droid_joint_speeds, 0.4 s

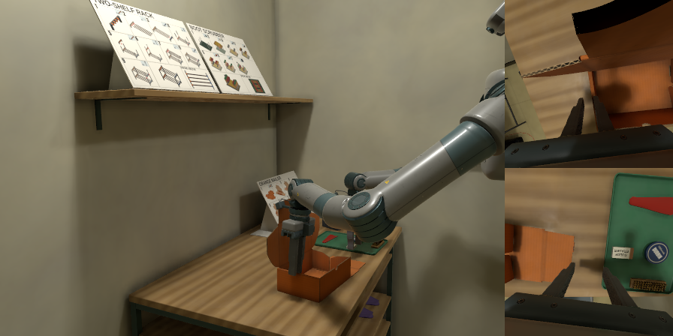R joints 39 37 -58 96 52 -90 58, 557 -247 873, 0 0 -100, -18 -98 0, 67. L joints 48 28 -59 86 47 -95 35, 641 204 913, 6 7 -100, -18 -98 -8, 23. Torso joints 903. Base. Camera 188 1375 1412, 45 -88 -13, -89 -45 -2

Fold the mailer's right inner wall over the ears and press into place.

[0.00, -0.10, -0.07, -0.16, -0.11, 0.02, -0.01, 0.56, 0.00, 0.00, 0.00, 0.00, 0.00, 0.00, 0.00, 0.81, 0.000, 0.000, 0.000, 0.000]
